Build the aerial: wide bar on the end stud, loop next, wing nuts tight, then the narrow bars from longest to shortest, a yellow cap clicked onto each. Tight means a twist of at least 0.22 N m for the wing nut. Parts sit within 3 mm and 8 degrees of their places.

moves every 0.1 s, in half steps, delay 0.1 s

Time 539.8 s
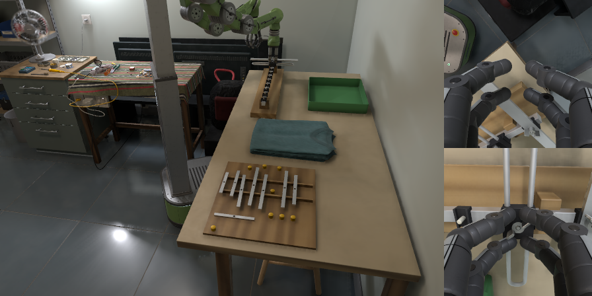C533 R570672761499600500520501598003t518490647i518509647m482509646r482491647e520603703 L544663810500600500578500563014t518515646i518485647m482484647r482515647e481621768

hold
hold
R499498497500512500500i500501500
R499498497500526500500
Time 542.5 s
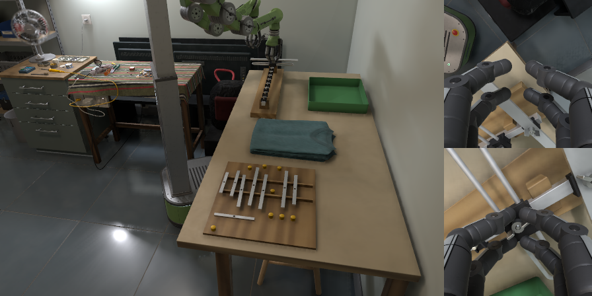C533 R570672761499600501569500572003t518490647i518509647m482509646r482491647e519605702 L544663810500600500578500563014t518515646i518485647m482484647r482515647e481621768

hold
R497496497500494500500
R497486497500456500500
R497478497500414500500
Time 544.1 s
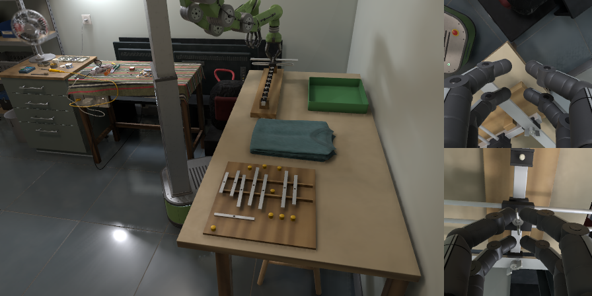C533 R570667761500600499400500502003t518490647i518510646m482509646r482490647e519601703 L544663810500600500578500563014t518515646i518485647m482484647r482515647e481621768

R497498497502386501500
R497500497502388501500
R500504496501388498500
R499512497501400498500
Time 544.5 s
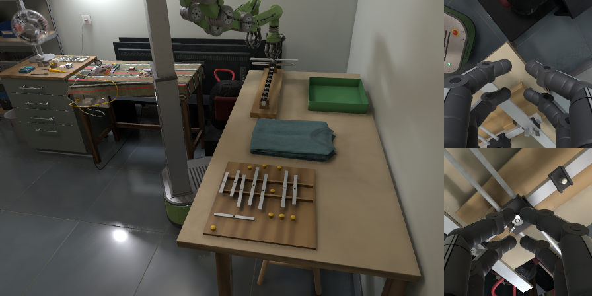C533 R570667761500600500430500429003t518490647i518510646m482509646r482490647e519600703 L544663810500600500578500563014t518515646i518485647m482484647r482515647e482621768

R497518497500460500500
R499518497500526500500
R499512497500562500500
R499504497500566500500
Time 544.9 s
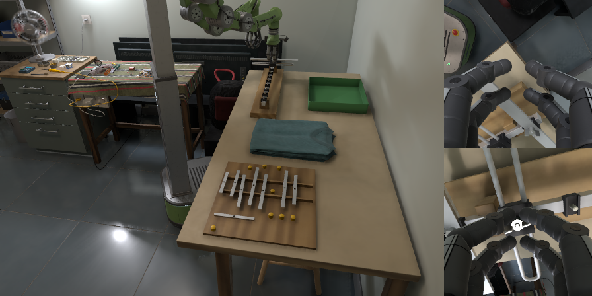C533 R570670761501600499460500408003t518490647i518510646m482509646r482490647e519600703 L544663810500600500578500563014t518515646i518485647m482484647r482515647e481621768

R497498497501542498500
R497498497501516498500
R497498497500504500500
Ri500501501
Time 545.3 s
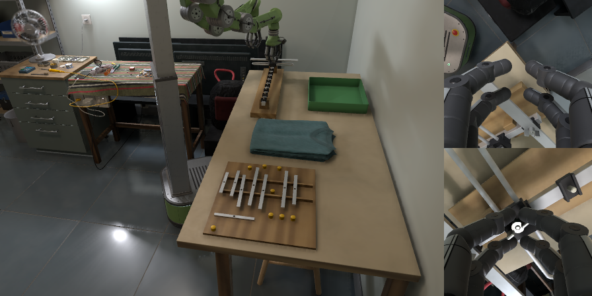C533 R570672761501600499430500428002t518490647i518509646m482509646r482491647e519601703 L544663810500600500578500563014t518515646i518485647m482484647r482515647e481621768

Rr500499500
Ri500502501
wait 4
R497500497500514500500i500503501
R497500497500526500500
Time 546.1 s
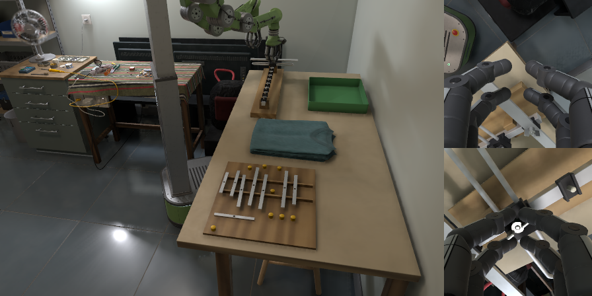C533 R570672761501600499430500428002t518490647i518509646m482509646r482491646e519601703 L544663810500600500578500563014t518515646i518485647m482484647r482515647e481621768

R497498497500532500500r500498500
R497498497502534501500
R497498497503534499500i500504501
R497498497501532498500r500498501
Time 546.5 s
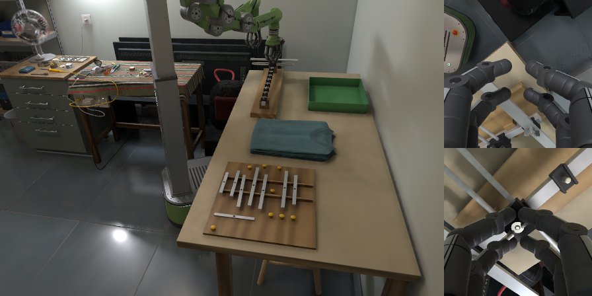C533 R570672761500600499417500444002t518490647i518508646m482509646r482491646e519601703 L544663810500600500578500563014t518515646i518485647m482484647r482515647e481621768

R497498497500522500500
Ri500505502
hold
Ri500506502
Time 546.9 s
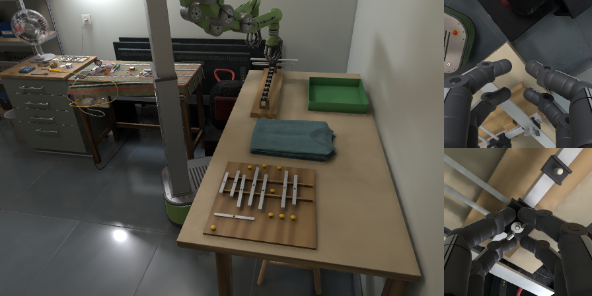C533 R570672761500600499410500457001t518490647i518508646m482509646r482491646e519602703 L544663810500600500578500563014t518515646i518485647m482484647r482515647e481621768

R497498497500494500500t500497500i500509502m500503500r500495501 Lt501502500i500498500m500499500r500502500
R497498497500462500500t500495500i500513502m500506500r500491501
R497494497500434500500t500495500i500514502m500505500r500490501
R500474494501448498500i500512501r500491501 Lm500499500
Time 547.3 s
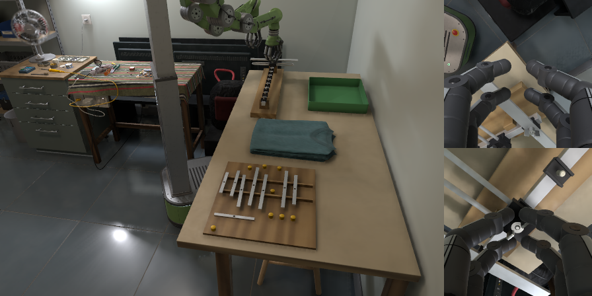C533 R570672761500600499415500447008t518488647i518512647m482512646r482489646e519601703 L544663810500600500578500563016t519516646i518484647m482484647r482516647e481621768

R504454484501484498500i500501500r500497500 L500498494
R521456450502522496500i500495499r500502499 L512498472
R537474411502546494500 L526496444500496500500
R549490386505560493500i500495499r500503499 L541496411502494501500
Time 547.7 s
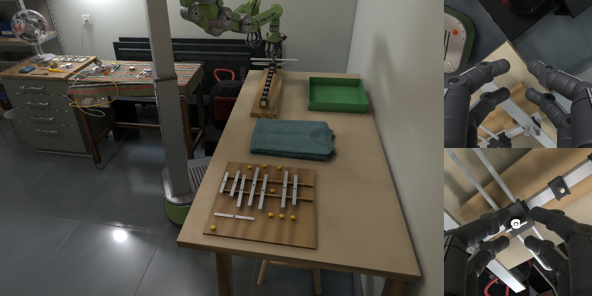C533 R571665758502600500425502433019t518485647i518520648m482515646r482482647e518603700 L545663808500600500578500562018t519517646i518483647m482483647r482517647e482621768

R553494379506564492500r500502500 L555496389502492501500
R553496377506564492500 L561496378500492500500
R552498381508564492500 L562496376499490497500
R554498382508564492500 L560496376499490497500
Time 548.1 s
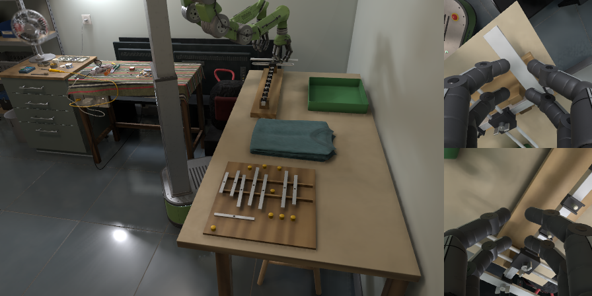C533 R582663734508600502405508471014t518485647i518515647m482515646r482485647e517612685 L555663787499600501575500566018t519517646i518483647m482483647r482517647e486621761

R553498383508562492500 L560496378498490499500
R549496386509560493500 L559496379498492499500
R546496394510556496500 L557496385498492499500
R535496415508544497500 L545496408499494497500
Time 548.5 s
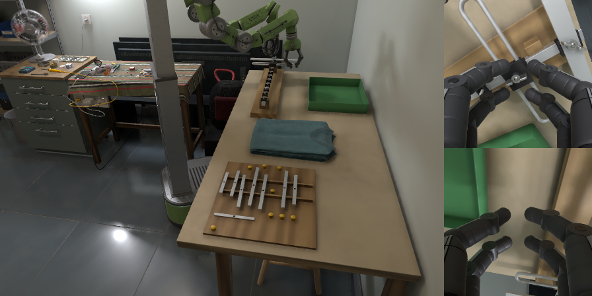C533 R593663710515599504402514516014t518485647i518515647m482515646r482485647e517617673 L568662762499600501570500571018t519517646i518483647m482483647r482517647e494620752

R525498439506532496500 L532496433499496497500
R510500470 L516498468
R501498492500506500500 L502498490498498499500
hold
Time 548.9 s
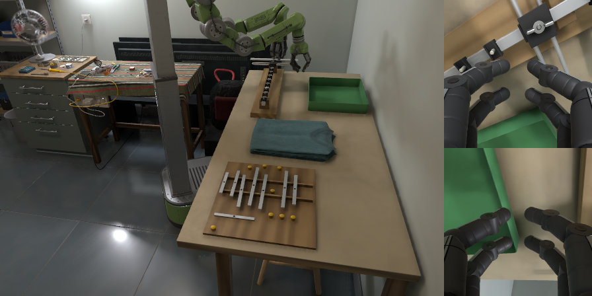C533 R600663697518598506409514539014t518485647i518515647m482515646r482485647e517618667 L576662747500600501568500574018t519517646i518483647m482483647r482517647e500617747

R497498503498500499500
hold
hold
hold
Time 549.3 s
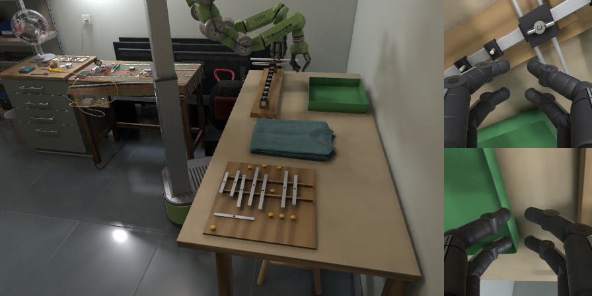C533 R599663697518598505409514540014t518485647i518515647m482515646r482485647e518618667 L576662748500600500567500574018t519517646i518483647m482483647r482517647e500617747

R499498502
hold
hold
hold
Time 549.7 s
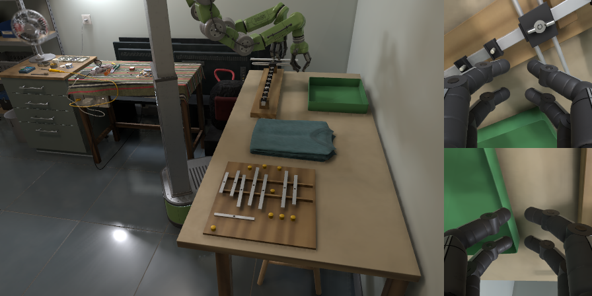C533 R600663697518598505409514540014t518485647i518515647m482515646r482485647e518618668 L576662747500600500567500574018t519517646i518483647m482483647r482517647e500617747

hold
B500496496
B499490488
L499498497 B499482479
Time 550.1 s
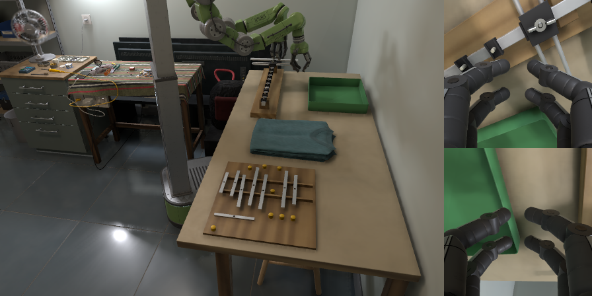C533 R600663696518598504410515540014t518485647i518515647m482515646r482485647e518618667 L576662746500600500568500574018t519517646i518483647m482483647r482517647e500617746

R499500491 B498475470
B498468461
B497461453
B496455446
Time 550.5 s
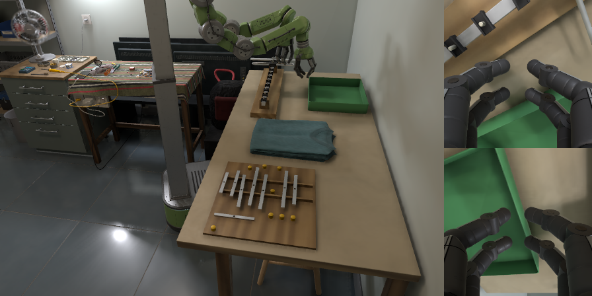C533 R601663670518598503414515549014t518485647i518515647m482515646r482485647e517618651 L583662722500600500574500567018t519517646i518483647m482483647r482517647e506617732

B495450440
B494446434
B493441429
B493437424
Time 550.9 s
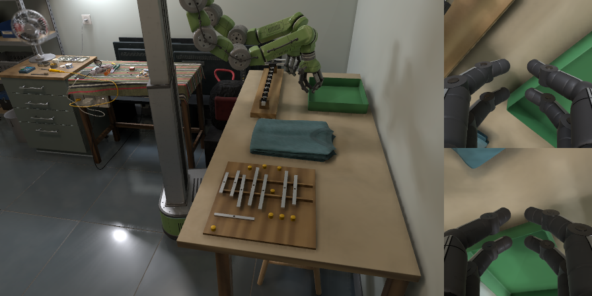C533 R598663621518598499424515563014t518485647i518515647m482515646r482485647e512618620 L588662676500600500585500553018t519517646i518483647m482483647r482517647e515617701

B493435421
B492433419
B492433419
B492433418
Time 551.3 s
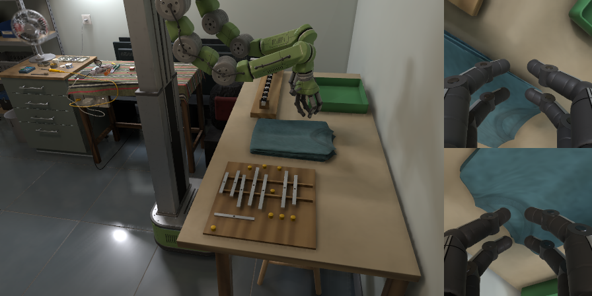C533 R580663561518598496440514579014t518485647i518515647m482515646r482485647e496618580 L584663616500600500595500532018t519517646i518483647m482483647r482517647e517617658

B492434419
B492435421
B493437424
B493440428
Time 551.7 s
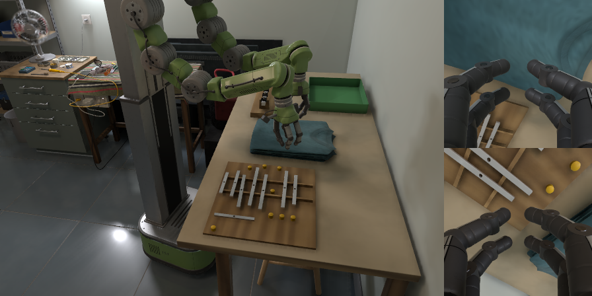C533 R549663505516598492460514590014t518485647i518515647m482515646r482485647e471618543 L565662559500600500600500510018t519517646i518483647m482483647r482517647e510617615

B494444433
B495450439
B496455445
B497461452
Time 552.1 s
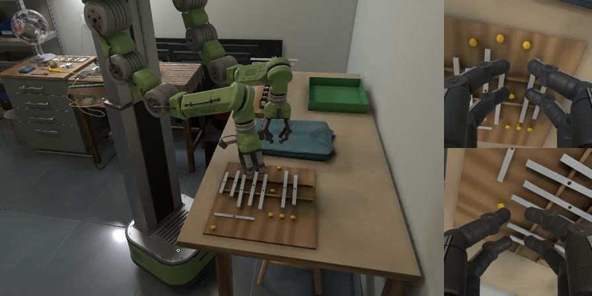C533 R514663466515598489478514596014t518485647i518515647m482515646r482485647e444618517 L540662516500600501600500491018t519517646i518483647m482483647r482517647e496617580

B497467461
B498474469
B499481477
B500489486
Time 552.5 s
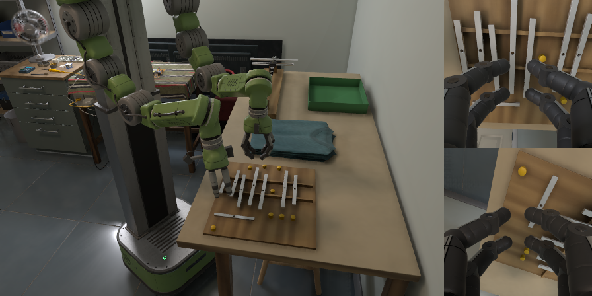C533 R493663449514598488487514598014t518485647i518515647m482515646r482485647e426618504 L524662496500600501598500481018t519517646i518483647m482483647r482517647e485617560

hold
hold
hold
hold
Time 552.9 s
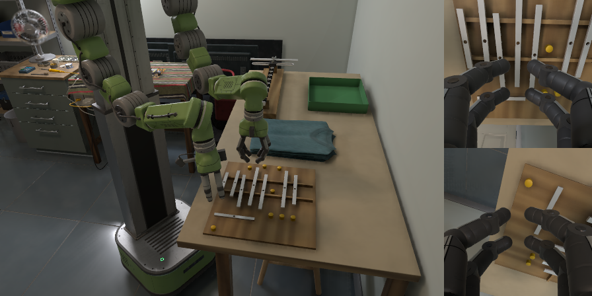C533 R488663445513598487490514598014t518485647i518515647m482515646r482485647e422618502 L520662491500600500598500478018t519517646i518483647m482483647r482517647e482617556

hold
hold
L494526493
L495558487
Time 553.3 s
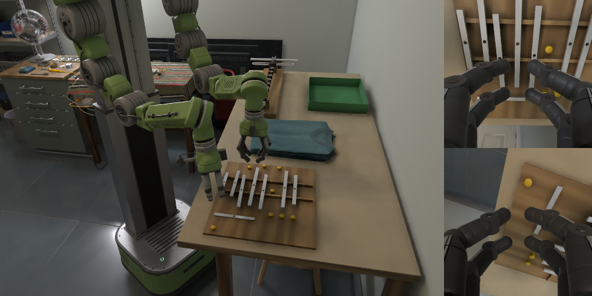C533 R488663445513598487490514598014t518485647i518515647m482515646r482485647e422618502 L520662491500600500598500478018t519517646i518483647m482483647r482517647e482617556

L494592478
L494610474
L492612477
L494598484
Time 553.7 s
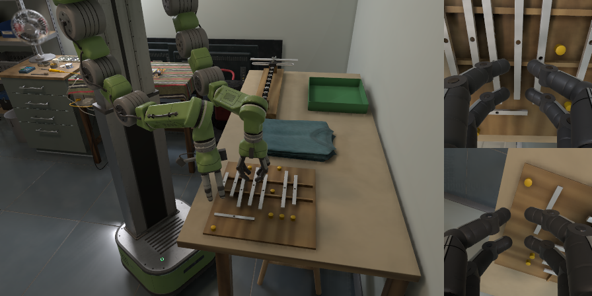C533 R488663445513598487490515598014t518485647i518515647m482515646r482485647e422618502 L519682486500600501598501478018t519517646i518483647m482483647r482517647e482618554

L495570491
L496544498
L499520502
hold
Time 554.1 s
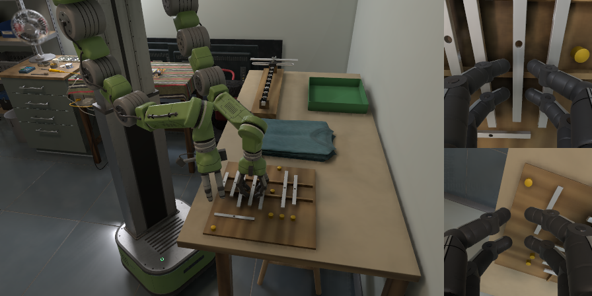C533 R488663445513598487490514598014t518485647i518515647m482515646r482485647e422618502 L518696484500600501598500478018t519517646i518483647m482483647r482517647e483617551

hold
hold
hold
hold
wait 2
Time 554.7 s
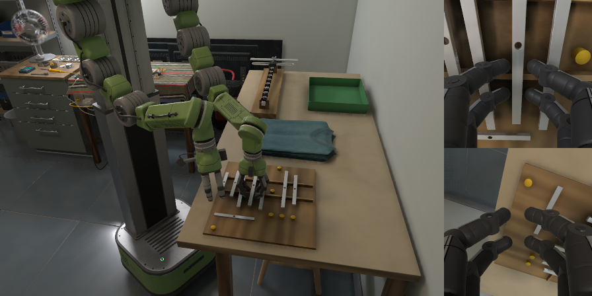C533 R488663445513598487490514598014t518485647i518515647m482515646r482485647e422618502 L518696484500600500598500478018t519517646i518483647m482483647r482517647e483617551

hold
R498514499502516496500t500496500i500504500m500505500r500496500 Lt500496500i500505500m500505500r500495500
R499530497504534495500
R497550497508554492500t500496500i500504500r500496500 Lt500496500i500505500m500505500r500495500
R496562494511568489500 Lt500496500i500506500m500506500r500494500
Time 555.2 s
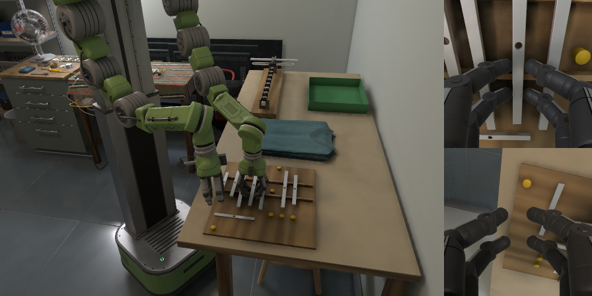C533 R488667445513598487506512599020t518482647i518518647m482519646r482482647e421619502 L518696484500600500598500478011t519514646i518487647m482487647r482513647e483617551

R495570491511574489500 Lt500496501i500501500m500501500r500499500
R497568492509572489500 Lt500497498i500506497m500506497r500494497
R496554494506560490500 Lt500493496i500514493m500514493r500487493
R497536497505542493500 L498496504t500488494i500521490m500521490r500480490
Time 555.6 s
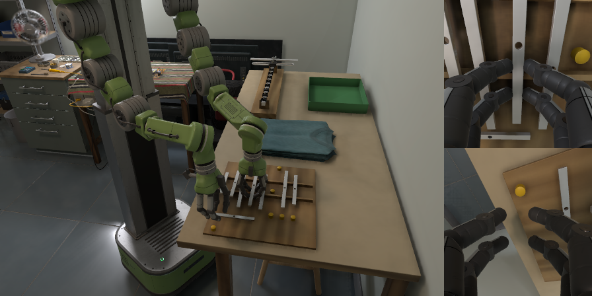C533 R488682443514598488554503584023t518480647i518519647m482520646r482481647e421622501 L518696484500600500598500478009t519512647i518488647m482488647r482512647e483617551

R498516499502522496500 L499476502t500487494r500480490
L499452502500498500500
R498500504 L501422503500494500500m500519491r500480491
L498404504500484500500
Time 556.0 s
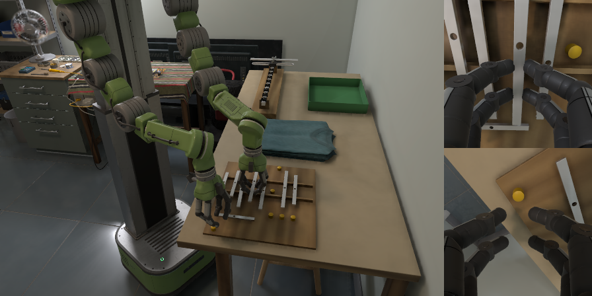C533 R488685442514598487565501576023t518480647i518519647m482520646r482481647e420623501 L518690484500600500598500479007t519512646i518489646m482489646r482511646e482618552

L499396502500462500500
L499402502502442501500
L499422502502432501500
L499442502502432501500
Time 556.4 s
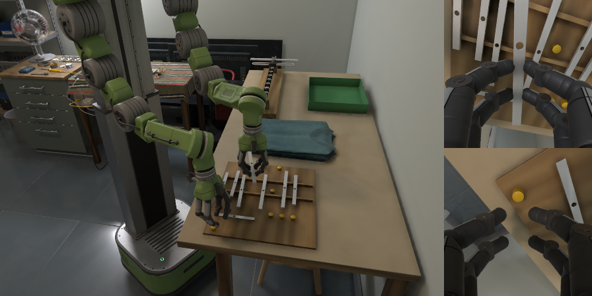C533 R487685442514598487565501576023t518480647i518519647m482520646r482481647e420623502 L519670484501600499600499509007t519512646i518489646m482489646r482511646e482617553

L499460502502444501500
L499472502502462501500
L499486502502480501500
hold
